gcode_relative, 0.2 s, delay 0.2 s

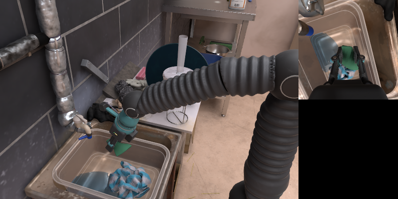R 521 -47 651, 42 -12 -90, -26 -97 0, 28. Camera 217 509 1261, 25 -79 -56, -95 -32 2

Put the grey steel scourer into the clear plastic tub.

G91 G1 X11.8 Y1.5 Z-25.2 A0.0 B0.0 C0.0 S28.3
